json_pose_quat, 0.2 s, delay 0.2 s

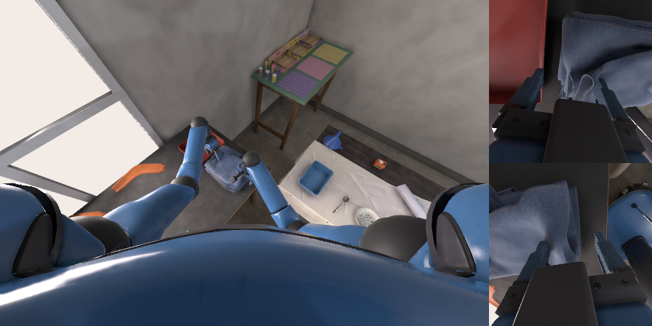R 435 -3 82, 10 12 -99, -63 -76 -15, 76. L 571 169 85, -13 -16 -98, -62 -76 20, 85. Base. Head 0 62. Camera 95 0 880, 47 0 -88, 0 -100 0
{"right": {"position": [0.435, -0.003, 0.082], "rotation": [0.072, -0.938, 0.337, -0.026], "gripper": 0.076}, "left": {"position": [0.571, 0.169, 0.085], "rotation": [0.096, 0.937, -0.333, -0.035], "gripper": 0.085}, "base": [0.000, 0.000, 0.000], "head": [-0.001, 1.082]}

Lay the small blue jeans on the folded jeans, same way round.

{"right": {"position": [0.433, -0.005, 0.107], "rotation": [0.069, -0.939, 0.337, -0.024], "gripper": 0.081}, "left": {"position": [0.573, 0.171, 0.109], "rotation": [0.071, 0.939, -0.334, -0.024], "gripper": 0.088}, "base": [0.000, 0.000, -0.001]}
